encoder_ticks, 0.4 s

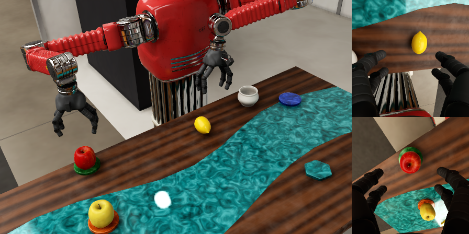R joints 111 111 -89 116 92 -105 -55, 276 -585 176, 0 -1 -100, 49 87 0, 95, tips 19 -56 146, 18 56 147, -18 56 147, -18 -56 147. L joints 116 14 -96 122 -83 71 16, 347 -64 175, 9 -18 -98, -4 -98 18, 88, tips 18 52 147, 18 -51 147, -18 -51 147, -18 51 147. Torso joints 337. Camera 1339 -845 955, -69 42 -59, 55 83 -5
3315,3307,1040,3370,3091,848,1425,95,19,-56,146,18,56,147,-18,56,147,-18,-56,147,3371,2205,956,3436,1104,2853,2228,88,18,52,147,18,-51,147,-18,-51,147,-18,51,147,337

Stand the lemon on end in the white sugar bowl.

3316,3307,1039,3370,3092,848,1426,96,19,-56,146,18,56,147,-18,56,147,-18,-56,147,3307,2131,893,3451,939,2785,2343,83,18,49,146,18,-49,146,-18,-49,146,-18,49,146,337
